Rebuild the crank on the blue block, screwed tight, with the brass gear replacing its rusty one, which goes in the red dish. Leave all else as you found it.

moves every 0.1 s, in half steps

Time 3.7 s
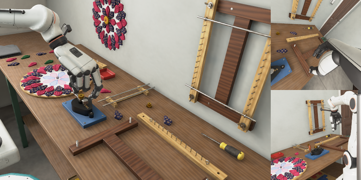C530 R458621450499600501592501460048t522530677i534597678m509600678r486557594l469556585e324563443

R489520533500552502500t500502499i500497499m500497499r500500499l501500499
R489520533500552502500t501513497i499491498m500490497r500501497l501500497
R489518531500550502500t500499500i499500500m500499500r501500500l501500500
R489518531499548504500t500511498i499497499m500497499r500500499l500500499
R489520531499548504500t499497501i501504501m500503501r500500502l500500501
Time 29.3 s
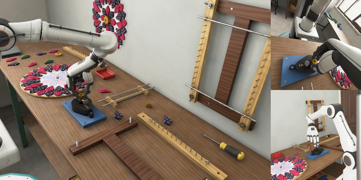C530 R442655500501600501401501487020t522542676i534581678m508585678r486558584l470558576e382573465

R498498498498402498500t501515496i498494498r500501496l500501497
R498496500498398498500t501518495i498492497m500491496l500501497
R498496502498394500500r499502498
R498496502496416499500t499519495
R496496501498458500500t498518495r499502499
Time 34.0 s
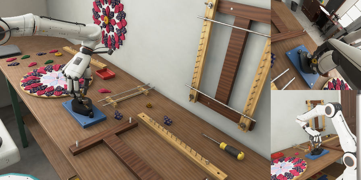C530 R443654500500600501453501412019t523543677i534583678m509582678r486560580l469559572e373570470

hold
R498500498500502498500t498509498i499496499m500496499
R498502498500504498500t501500500i500499500m500499500r500499500
Rt500499500i500501500m500501500
R498502498500510500500t500499500i500502500m500502500
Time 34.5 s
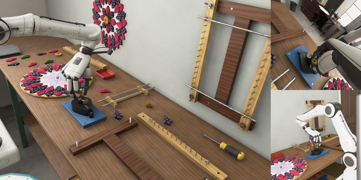C530 R442655500501600501451501413022t524541677i534584678m508583678r486560580l469559572e373570470

R498500498500544500500t500499500i500502500m500503500
R498498498500582500500t500498500i500503500m500503500
R498498498502600502500t499495500i500508500m500510500r500499505l501498503
R498498498502604502500t498495499l501496505
R500498498502598500500t499499500r501496506l501498507
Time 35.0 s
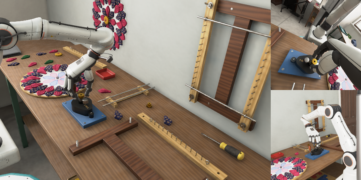C530 R442655500501600500406501465037t522535677i534593678m509593678r486559584l469557576e381573468

R500498500502594500500t499503500i500502500r500499508l500499504
R498496500502572500500r500500506l501500503
R498496500504534501500r500501505l501500502
Rr500500503l501500502
Rl500500503
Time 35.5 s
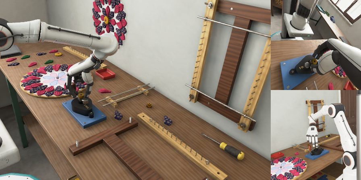C530 R442655500500600500401501516035t522538677i534595678m509594678r486557593l470556582e381572462

hold
Rt500506500i500495500m500495500l500500502
hold
Rt500501500i500495500m500494500
Ri500495500m500494500
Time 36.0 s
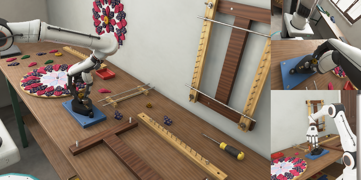C530 R442655500501600500401501515027t522540677i534589678m509588678r486557594l469556584e381572462

Ri500495500m500494500
Ri500495500m500494500
Ri500495500m500499500
Ri500495500
R500500498t500503500i499499500m500497499
Rt500510498i499497499m500494498r500500499l501500499
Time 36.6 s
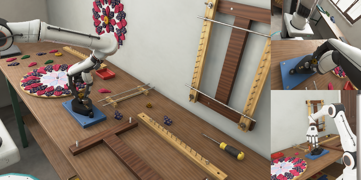C530 R442655500501600500401501515022t522540677i534583679m509584679r486557594l469556584e381572462

Rt501516496i498494497m500491496r500500496l501501496
Rt501520494i498491496m500489495
Rr500500496l501501496
Rr500500496l501501497
R498498498500480500500r500500496l501501497
